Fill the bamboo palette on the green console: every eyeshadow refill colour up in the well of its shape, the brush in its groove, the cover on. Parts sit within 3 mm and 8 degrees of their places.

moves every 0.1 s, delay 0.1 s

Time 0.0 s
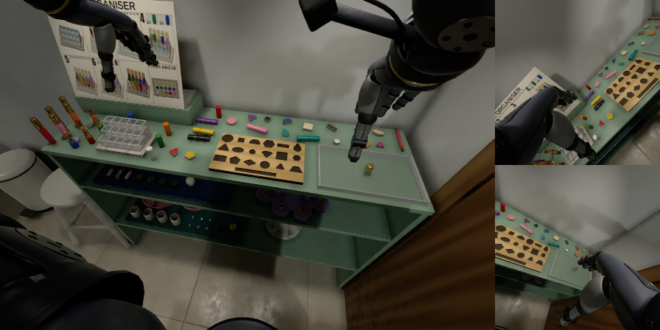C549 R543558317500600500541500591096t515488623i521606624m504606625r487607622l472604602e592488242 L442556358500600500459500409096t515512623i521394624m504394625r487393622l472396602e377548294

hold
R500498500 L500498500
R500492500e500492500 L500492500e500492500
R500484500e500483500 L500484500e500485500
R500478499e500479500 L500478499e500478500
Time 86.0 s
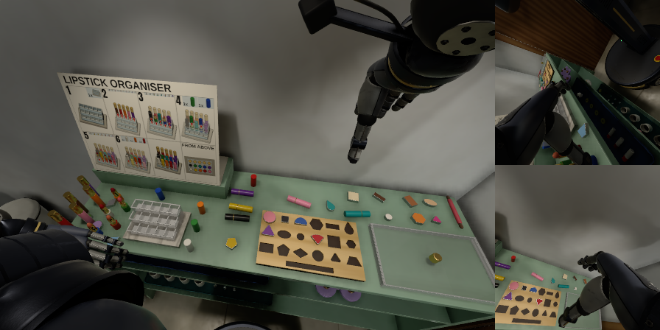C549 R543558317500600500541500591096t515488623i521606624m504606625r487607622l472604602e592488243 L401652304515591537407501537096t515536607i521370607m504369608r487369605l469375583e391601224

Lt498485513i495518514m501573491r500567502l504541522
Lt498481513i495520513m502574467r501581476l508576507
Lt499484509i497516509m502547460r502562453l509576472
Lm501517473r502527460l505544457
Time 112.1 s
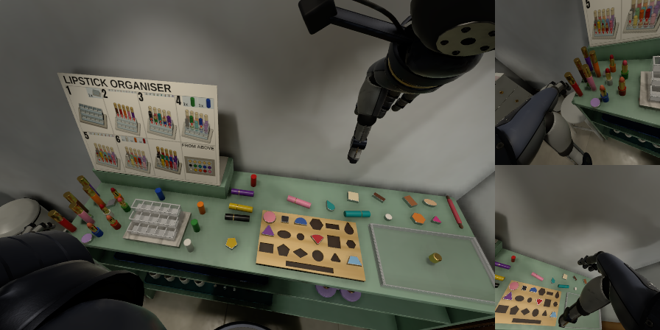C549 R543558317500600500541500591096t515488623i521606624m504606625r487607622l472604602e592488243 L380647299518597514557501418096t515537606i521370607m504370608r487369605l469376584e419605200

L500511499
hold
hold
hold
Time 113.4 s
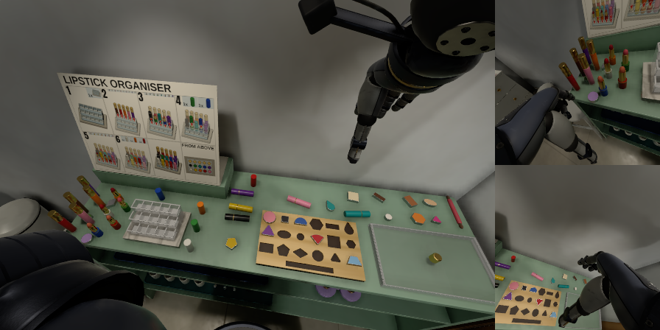C549 R543558317500600500541500591096t515488623i521606624m504606625r487607622l472604602e592488242 L380653299518598513557500418074t516513623i515393623m506455577r490460571l478462565e420607201

L500496501t499491502i500509502m500501498r500500496l500499496
L500488501t498488502i500516502
L501479503t499485501i500516501
L502470508i500512500
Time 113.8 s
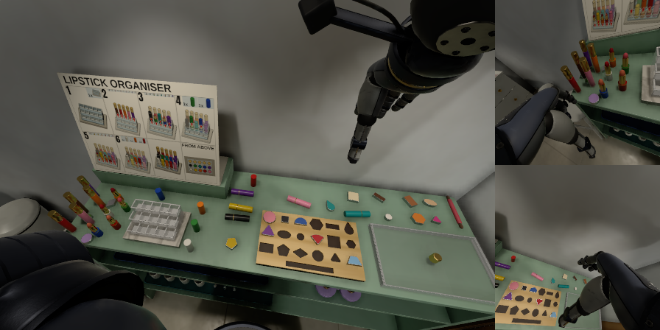C549 R543558317500600500541500591096t515488623i521606624m504606625r487607622l472604602e592488242 L380650299518598513557500418059t515505624i516406626m506456574r490460567l478461560e420606200

L503467516i500511500
L503468523i500512500
L504475528t500498498i500505500
L504485528t500490500i500505500
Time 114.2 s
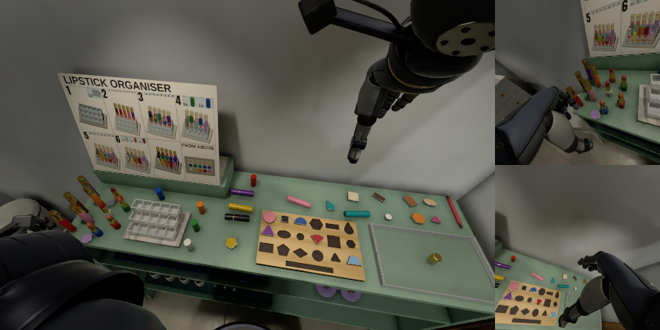C549 R543558317500600500541500591096t515488623i521606624m504606625r487607622l472604602e592488243 L381636307518598513557500418042t515496624i516421626m506456574r490460566l478461560e412604204

L503497523t500488500
L503507515t500499500i500502500
L502513508t500497500i500507499m500500498r500500498l501500498
L501516503t500497500i499500500m501500500r500500499l501500500
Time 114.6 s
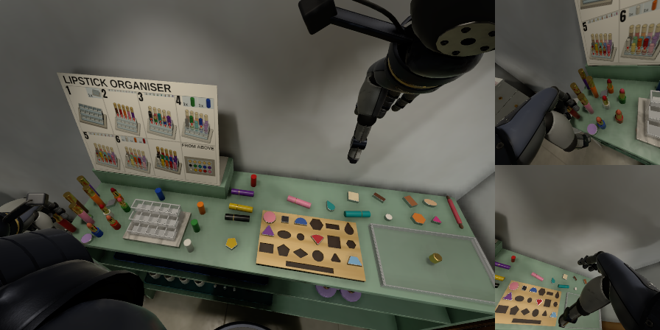C549 R543558317500600500541500591096t515488623i521606624m504606625r487607622l472604602e592488242 L383636315518598513557500418033t515488625i516424626m506456574r490460566l478461560e405607212

L500517500t500496500m500500501
L500517499t500499500i500498500m500500501r500500501
L500518500t500498500i500499500
L500518500
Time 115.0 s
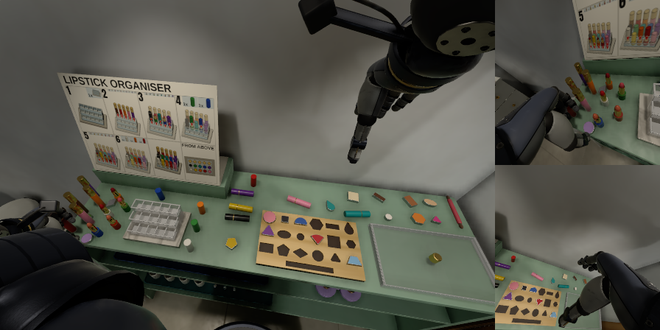C549 R543558317500600500541500591096t515488623i521606624m504606625r487607622l472604602e592488242 L383643316518597513557500418030t515485625i515424625m506457574r490460566l479461560e408610213

L500517500
L500517499
L500516500
L500515500
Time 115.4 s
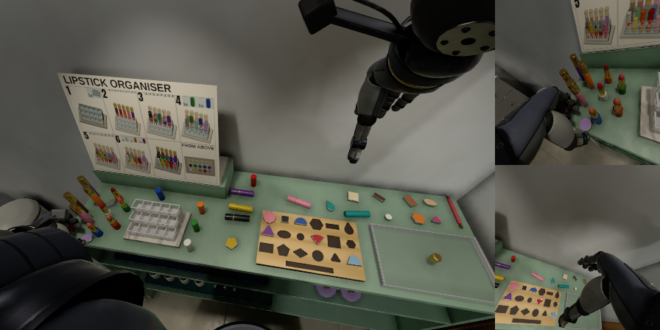C549 R543558317500600500541500591096t515488623i521606624m504606625r487607622l472604602e592488242 L383651316518598513557500418028t515483625i515424625m506456574r490460566l479461560e411612213

L500510500
hold
hold
hold
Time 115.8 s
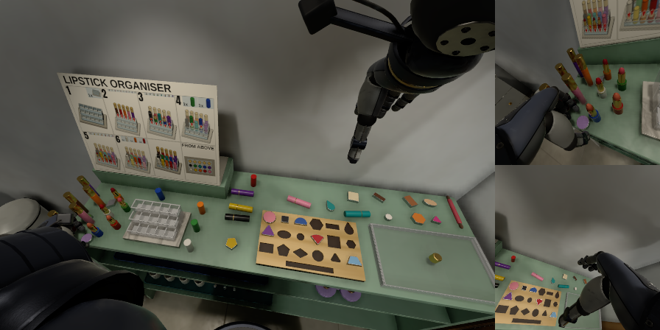C549 R543558317500600500541500591096t515488623i521606624m504606625r487607622l472604602e592488242 L383655316518598513557500418028t515483625i515424625m506456574r490460566l479461560e412613213

hold
L500506500500499500500t500496500i500504500
L501512501t500495500i500505500
L501509501t500495500i500505500
L500503500t500495500i500505500
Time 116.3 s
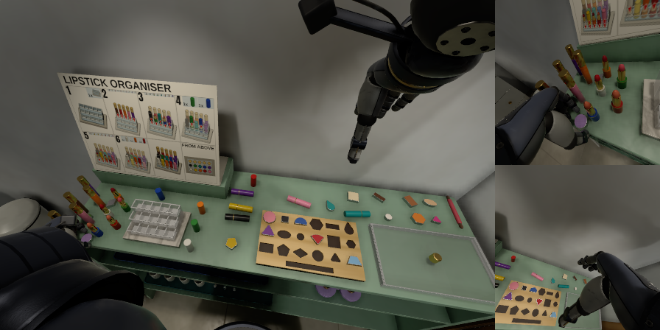C549 R543558317500600500541500591096t515488623i521606624m504606625r487607622l472604602e592488242 L383658316518598513558500418023t516480625i515427625m506457574r490460566l479461560e413614214

Lt500495500i500505500
Lt500495500i500505500
Lt500495500i500505500
Lt500498500i500503500
Lt500496499i501505499m500500499r500500499l500500499
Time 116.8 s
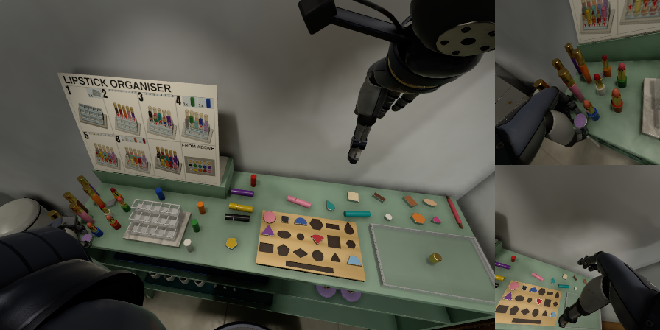C549 R543558317500600500541500591096t515488623i521606624m504606625r487607622l472604602e592488243 L383658316518598513558500418015t516474625i515433626m506457574r490460566l479461560e414614214

Lt500493498i501507498m500500497r500500497l500500497
L500498500
L500491500t500492498i500508498m500500497r500500497
L500482500m500500497r500500497l501500498
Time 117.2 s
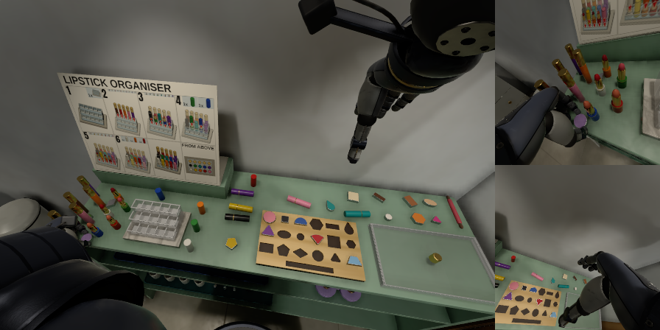C549 R543558317500600500541500591096t515488623i521606624m504606625r487607622l472604602e592488242 L383657316518597513558500418014t515474624i516434625m506456572r490460563l479461557e414614214

L500474500m500500497l501499498
L501470500500501500500m500500497r500500497l501499498
L502469500500503500500m500500497r500499498l500500498
L504470500500505500500
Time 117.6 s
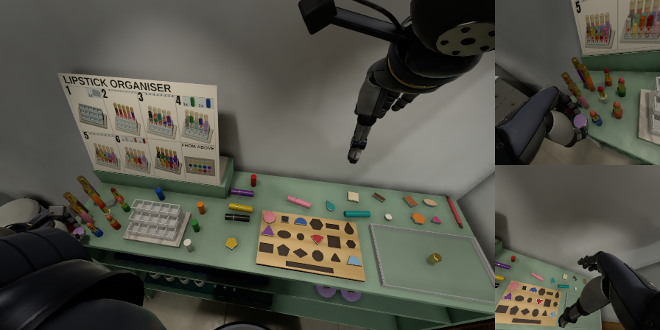C549 R543558317500600500541500591096t515488623i521606624m504606625r487607622l472604602e592488242 L383646316518598513557500418014t515474624i515434625m506456568r490460560l479460555e410611213

L507478500500507500500m500499498r500499498l500499498
L509488500500510500500
L512495500500513499500e498499501
L514498500500515499500e503505503
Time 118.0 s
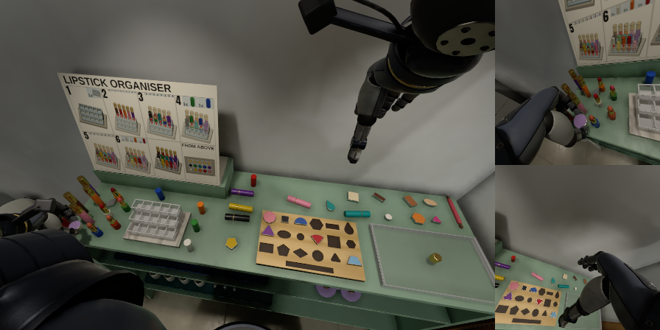C549 R543558317500600500541500591096t515488623i521606624m504606625r487607622l472604602e592488243 L387638316519598510546500411014t515474624i515434625m506455566r490459558l479459553e405606212

L516500500500517500500e499501502
L518500500500518500500e493495500
L519500500500519500500e491492500
L519500499500519500500e496500504
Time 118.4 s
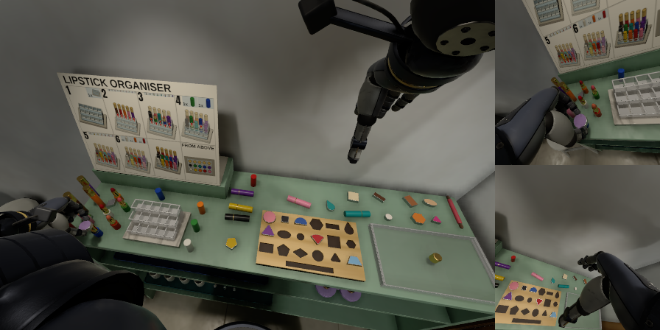C549 R543558317500600500541500591096t515488623i521606624m504606625r487607622l472604602e592488242 L394637316521598505521500402014t515474624i515434625m506455565r490459558l479459553e404606213

L520500499500518499500e501508508
L522500500500518499500e498505508
L524500500500519500500
L525500499500519500500
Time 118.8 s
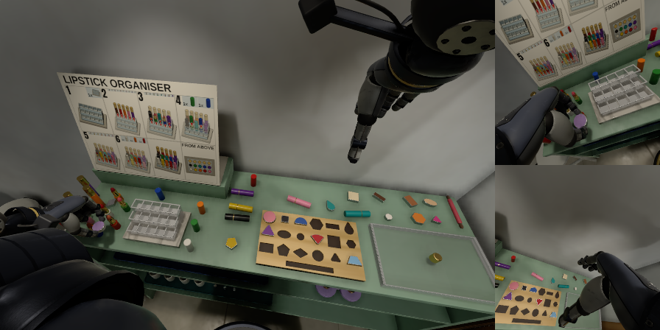C549 R543558317500600500541500591096t515488623i521606624m504606625r487607622l472604602e592488242 L403637315522598499493500400014t515474624i515434625m506455565r490459558l479459553e403607215

L526500499500518500500
L528500499500518499500
L531501499500518499500
L533501499500518500500
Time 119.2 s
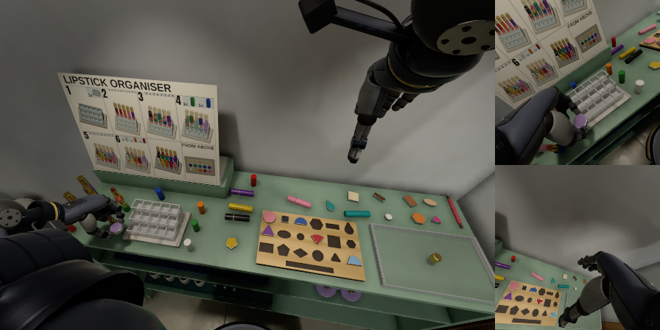C549 R543558317500600500541500591096t515488623i521606624m504606625r487607622l472604602e592488242 L415638315521598493465500406014t515474624i515434625m506455565r490459558l479459553e399606219

L536501499500518500500
L540501498500518500500
L545501497500518500500
L549501497500518499500
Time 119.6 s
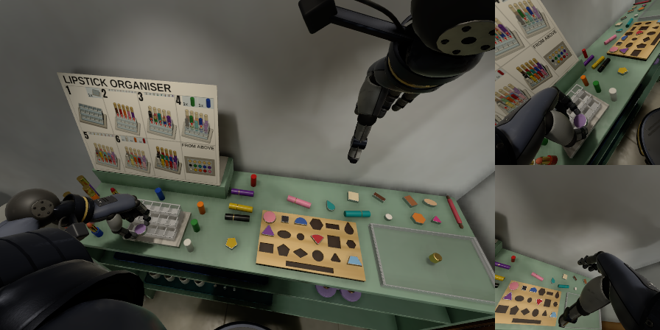C549 R543558317500600500541500591096t515488623i521606624m504606625r487607622l472604602e592488242 L432638314517598487440500420014t515474624i515434625m506455565r490459558l479459553e395606225

L551502497500516499500
L553502497500514499500
L554502496500513500500e497508535
L553503496500511500500e502511537
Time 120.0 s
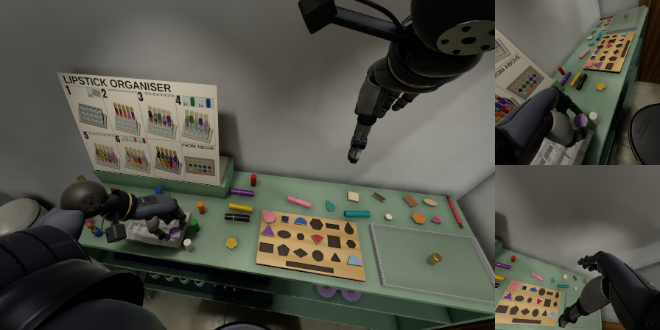C549 R543558317500600500541500591096t515488623i521606624m504606625r487607622l472604602e592488242 L455639312514597483423500436014t515474624i515434625m506455565r490459558l479459553e392609237

L553503496500509499500e511517536
L554503496500508499500e519522535
L553503496500506499500e526524533
L553503496500505499500e533525530
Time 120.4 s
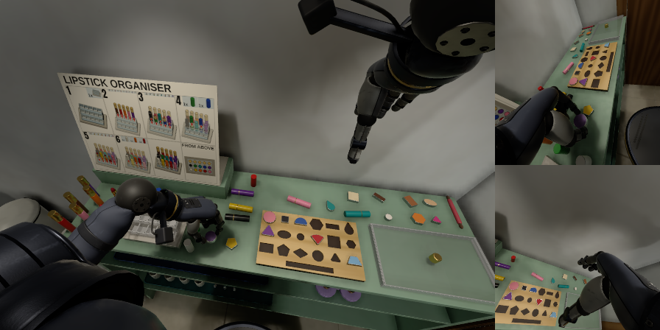C549 R543558317500600500541500591096t515488623i521606624m504606625r487607622l472604602e592488242 L479641310511598481415500448014t515474624i515434625m506455565r490459558l479459553e396616253

L554504496500505500500e539525526
L554504495500504500500e543523523
L553504495500503499500e544521518
L553505495501502499500e546518514
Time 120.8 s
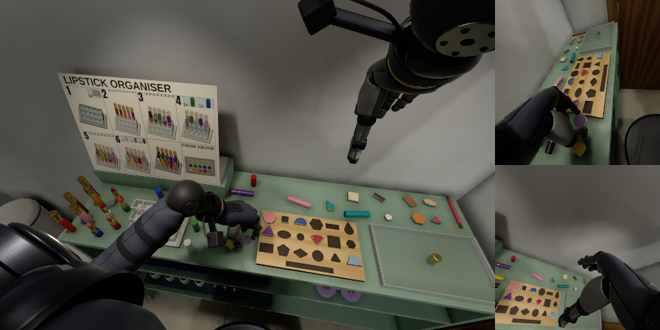C549 R543558317500600500541500591096t515488623i521606624m504606625r487607622l472604602e592488242 L502643308510597480411499454014t515474624i515434625m506455565r490459558l479459553e413627266

L553506495501502499500e546514511
L553506495500502499500e546511509
L552507495e544507509
L551508495e534501518
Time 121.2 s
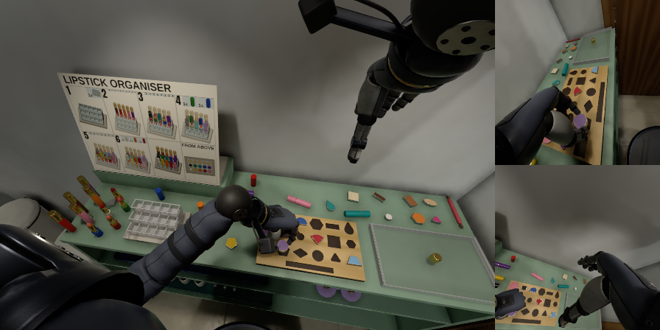C549 R543558317500600500541500591096t515488623i521606624m504606625r487607622l472604602e592488242 L526646306510597480410500457014t515474624i515434625m506455565r490459558l479459553e434633272

L548510495e526497523
L541512496e520495525
L528513498e510494521
L514512499e501494516
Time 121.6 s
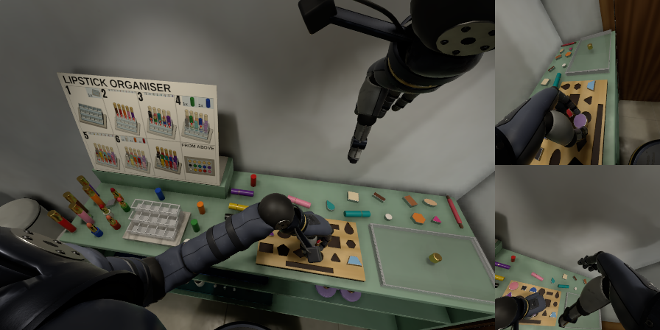C549 R543558317500600500541500591096t515488623i521606624m504606625r487607622l472604602e592488242 L545650304509598480410500457014t515474624i515434625m506455565r490459558l479459553e447632281

L504508499e497497508
hold
hold
L500500500
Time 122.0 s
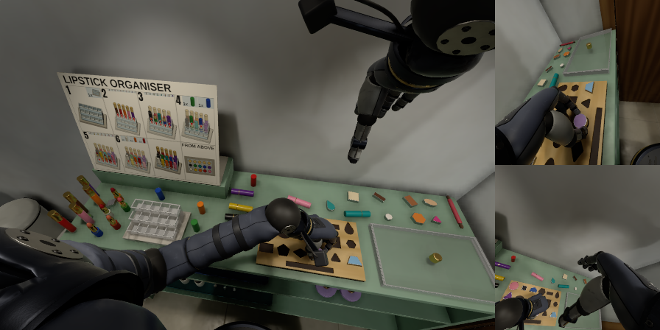C549 R543558317500600500541500591096t515488623i521606624m504606625r487607622l472604602e592488242 L548653304510597480410500457014t515474624i515434625m506455565r490459558l479459553e447631285

L500500500500501500500
L500501501499502500500
L500502501497502499500
L500502501
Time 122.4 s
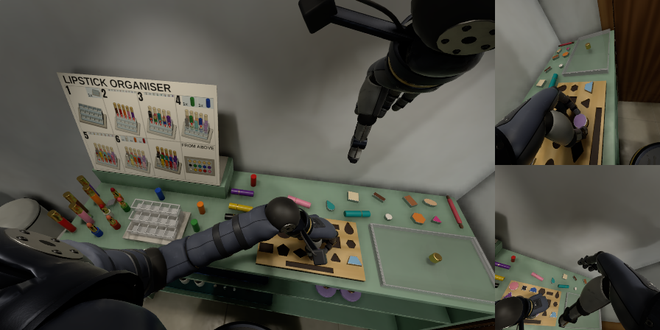C549 R543558317500600500541500591096t515488623i521606624m504606625r487607622l472604602e592488242 L548654304510597479409500458014t515474624i515434625m506455565r490459558l479459553e447631286

L500502500
hold
L500501500
hold
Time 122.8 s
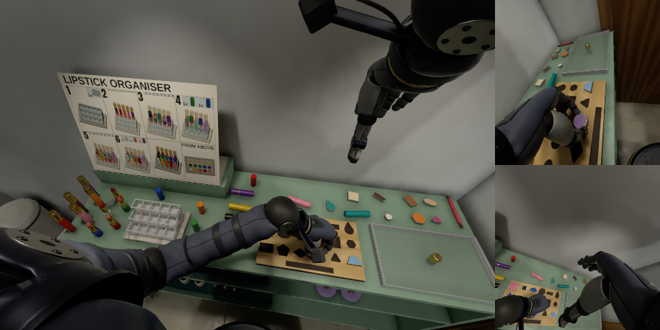C549 R543558317500600500541500591096t515488623i521606624m504606625r487607622l472604602e592488242 L548654304511597477409500459014t515474624i515434625m506455565r490459558l479459553e446631286

hold
Lt500494499i501506499r500499500
Lt500498500i500502500
Lt500501500i500499500r500501500
Lt500502500i500498500r500501500
Lt500504500i500497500
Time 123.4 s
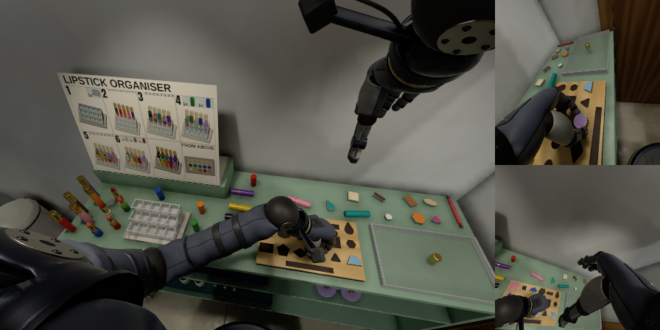C549 R543558317500600500541500591096t515488623i521606624m504606625r487607622l472604602e592488242 L548654304511597477409500459015t515474625i515433626m506455565r490458558l479459553e446631286

Lt500504500i500496500
Lt500504500
hold
hold
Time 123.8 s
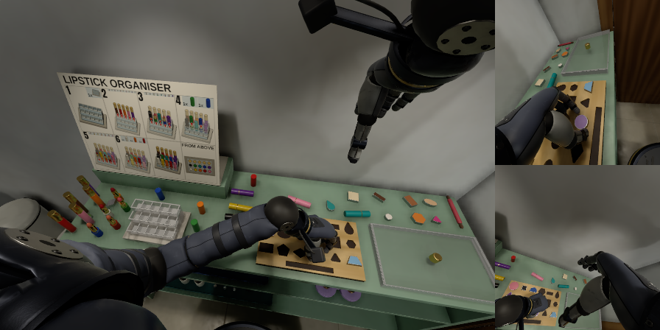C549 R543558317500600500541500591096t515488623i521606624m504606625r487607622l472604602e592488242 L548654304511597477409500459022t515479624i515428626m506455565r490459558l479459553e446631286

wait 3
L496493501
L490486502501498500500
L477485507502493498500t500499500m500501504r500500502l500501502
L464489510503488497500m500501505r500502503
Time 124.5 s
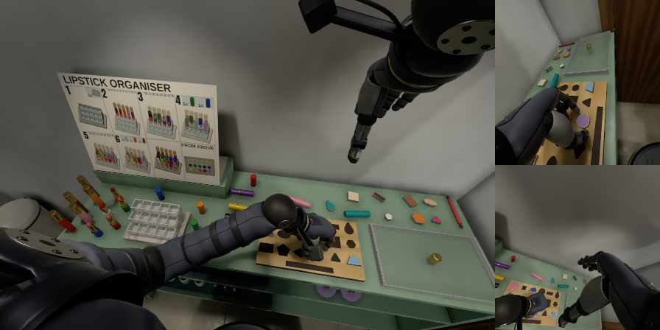C549 R543558317500600500541500591096t515488623i521606624m504606625r487607622l472604602e592488242 L546651305511597478409501458023t515479624i515428626m506455565r490459558l479459553e445631286

L455492513504485497500m500500506r500501506l501503503
L452495514505485497500m500500502l501502503
L454497513505486497500m500500502
L459499512504487498500m500500502r500500502l500500502
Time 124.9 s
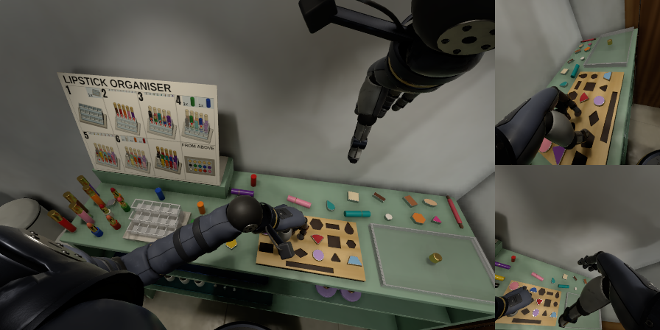C549 R543558317500600500541500591096t515488623i521606624m504606625r487607622l472604602e592488242 L528648311519597487420508440022t515479624i515428626m506456571r490461563l479462556e427630279

L470500509503490499500r500500502
L481500506502494499500m500500502r500499501l500500501
L491500503501497500500l500500501
hold
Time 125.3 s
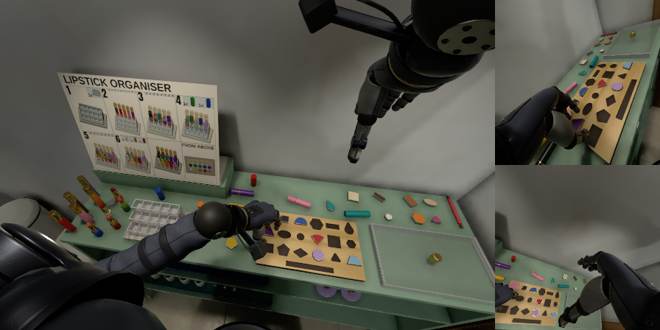C549 R543558317500600500541500591096t515488623i521606624m504606625r487607622l472604602e592488242 L514647315524597495430513429021t515479624i515428626m507456573r491460566l479462558e414626271

Ll500499501
hold
hold
Lt500507501i500491500m499499505r500500501
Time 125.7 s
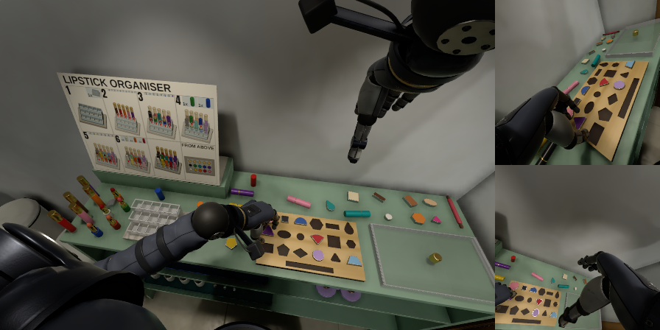C549 R543558317500600500541500591096t515488623i521606624m504606625r487607622l472604602e592488242 L513647315523597495431513429021t515479624i515428626m507457574r491460566l479461559e413626271

Lt498525501i500474497m498488525r499501512l501501507
Lt499543493i502457490m497454541r497478541l499495528
Lt500546484i502457484m497423530r495436546l494461545
Lt499534482i505472488m499425509r496417527l489422524
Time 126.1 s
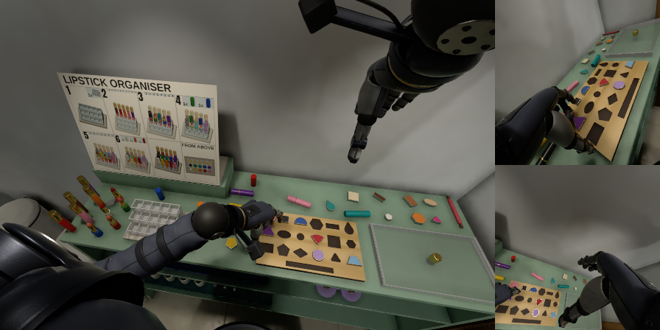C549 R543558317500600500541500591096t515488623i521606624m504606625r487607622l472604602e592488242 L513647315523597495431513429082t514510623i516395621m504432609r489453594l481460578e414626271

Lt499518488i505483490r500436502l491424500
Lt501507493i504492494l496452481
Lr502485492l501486488
Lt500501498l501493492
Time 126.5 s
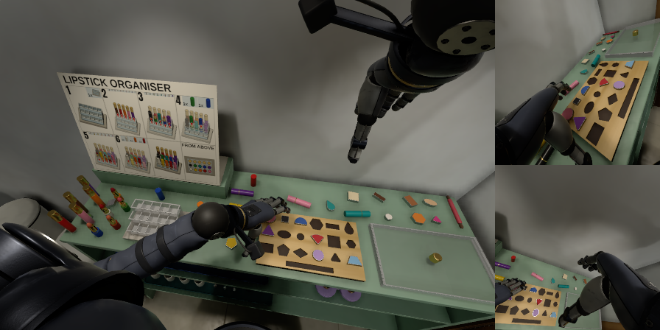C549 R543558317500600500541500591096t515488623i521606624m504606625r487607622l472604602e592488242 L513647315523597495431513429096t514536608i521371608m504371609r487377609l468380589e414626271

Lt500501499i500499500e493494509
Le487488520
Le486484526
Le487484526
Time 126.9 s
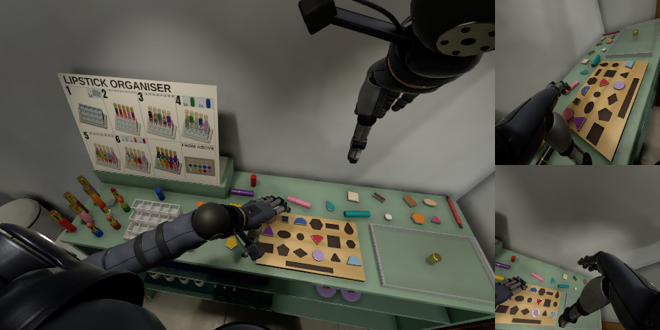C549 R543558317500600500541500591096t515488623i521606624m504606625r487607622l472604602e592488243 L513647315523597495431513429096t515536606i521370607m504370609r488369604l469375584e411624275

Le491489517
hold
hold
hold
